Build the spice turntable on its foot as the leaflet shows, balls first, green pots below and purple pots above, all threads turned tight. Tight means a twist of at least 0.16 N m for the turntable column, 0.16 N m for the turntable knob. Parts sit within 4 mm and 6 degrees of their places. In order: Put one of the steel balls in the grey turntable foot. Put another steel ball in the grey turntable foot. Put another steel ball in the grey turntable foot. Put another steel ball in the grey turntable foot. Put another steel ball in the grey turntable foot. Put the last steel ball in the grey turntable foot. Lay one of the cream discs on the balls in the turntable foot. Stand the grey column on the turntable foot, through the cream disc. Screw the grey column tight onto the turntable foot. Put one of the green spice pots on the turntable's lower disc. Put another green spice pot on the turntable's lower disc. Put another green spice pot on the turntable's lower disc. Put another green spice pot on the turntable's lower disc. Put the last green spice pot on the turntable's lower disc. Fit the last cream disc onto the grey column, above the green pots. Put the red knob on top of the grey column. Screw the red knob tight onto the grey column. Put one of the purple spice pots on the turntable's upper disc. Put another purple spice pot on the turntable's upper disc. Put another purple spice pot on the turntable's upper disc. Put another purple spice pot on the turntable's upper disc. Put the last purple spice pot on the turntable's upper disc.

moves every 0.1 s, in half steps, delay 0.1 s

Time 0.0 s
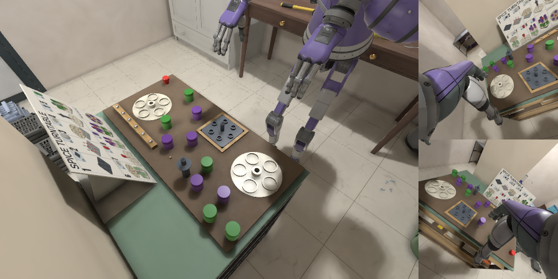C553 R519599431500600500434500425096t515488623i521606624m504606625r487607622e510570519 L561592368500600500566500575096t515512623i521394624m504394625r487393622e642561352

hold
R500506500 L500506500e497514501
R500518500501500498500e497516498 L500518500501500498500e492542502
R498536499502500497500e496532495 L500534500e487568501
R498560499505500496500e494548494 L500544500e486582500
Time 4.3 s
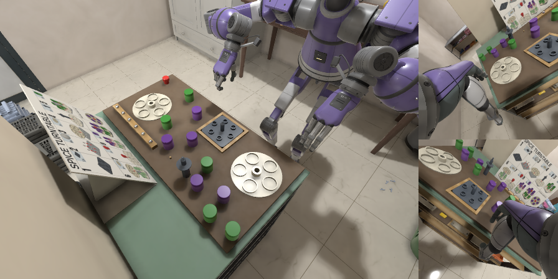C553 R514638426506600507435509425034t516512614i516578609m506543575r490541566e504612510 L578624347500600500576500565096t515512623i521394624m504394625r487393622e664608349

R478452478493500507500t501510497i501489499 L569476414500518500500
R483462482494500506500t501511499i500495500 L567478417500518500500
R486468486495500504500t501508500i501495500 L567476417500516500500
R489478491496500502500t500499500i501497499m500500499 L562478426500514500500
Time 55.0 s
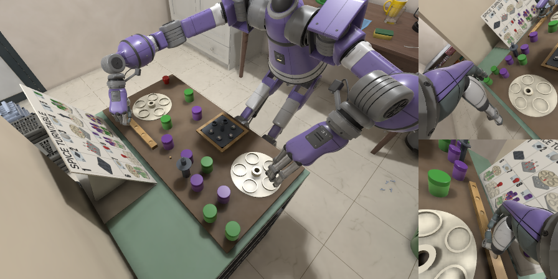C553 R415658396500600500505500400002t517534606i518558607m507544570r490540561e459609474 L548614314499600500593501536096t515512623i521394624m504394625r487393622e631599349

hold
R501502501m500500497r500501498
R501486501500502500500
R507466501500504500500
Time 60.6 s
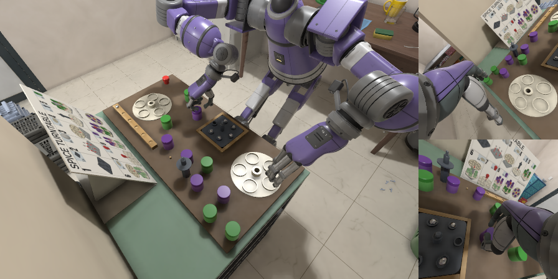C553 R486645398500600500406500467009t518530606i518564608m507543574r490541566e462579460 L548614314499600500593500536096t515512623i521394624m504394625r487393622e631599349

R392500522500518500500e481496564
R392502522499518501500
R390502524500518503500
R390498524500518500500
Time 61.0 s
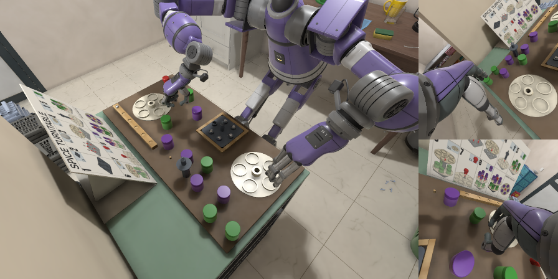C553 R463645403500600500402500479009t517530606i518564608m507543574r490541566e457579474 L548614314499600500593501536096t515512623i521394624m504394625r487393622e631599350

R389500522500518500500
R393500521499518501500e497502527
R389500522500518503500e498500520
R390498524499518501500e498504517
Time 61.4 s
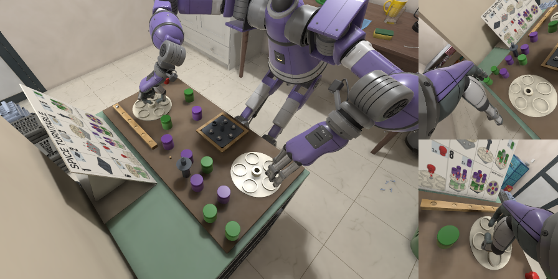C553 R439644407501600500400501493009t517530606i518564608m507543574r490541566e456581483 L548614314499600500593501536096t515512623i521394624m504394625r487393622e631599350

R390502524500518500500e499504510
R393500521499516501500
R393500521500514503500
R402508521500514503500
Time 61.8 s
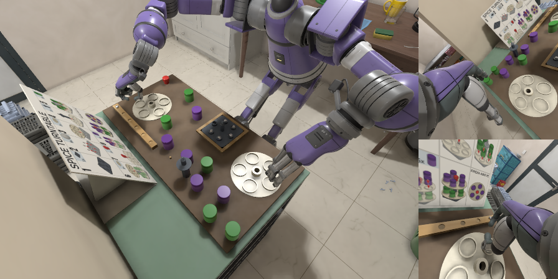C553 R416645412501600500400501505009t517530606i518564608m507543574r490541566e456581485 L548614314499600500593501536096t515512623i521394624m504394625r487393622e631599349

R413514517499512501500
R434524512499508501500
R458530507
R482526502
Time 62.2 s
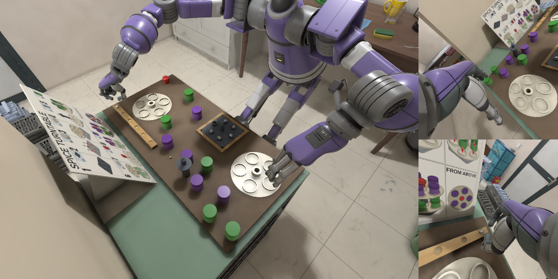C553 R399648416501600500401501512009t517530606i518564608m507543574r490541566e456585481 L548614314500600500593500536096t515512623i521394624m504394625r487393622e631599349

R494512500
hold
hold
R500502500
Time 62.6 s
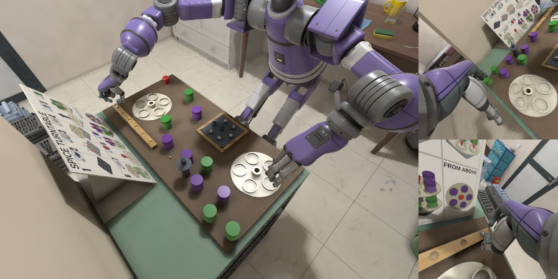C553 R398651416500600499401500512009t517530606i518564608m507543574r490541566e456587480 L548614314499600500593500536096t515512623i521394624m504394625r487393622e631599349

R500514500500502500500
R500526500501502501500e501506490
R500530500
R500528497
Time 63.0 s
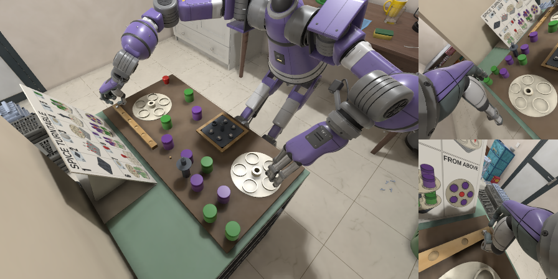C553 R398654416499600500401499513009t517530606i518564608m507543574r490541566e456588480 L548614314499600500593501536096t515512623i521394624m504394625r487393622e631599349

R501522499
R501514499
R500506500
hold
Rt500503500i500498500
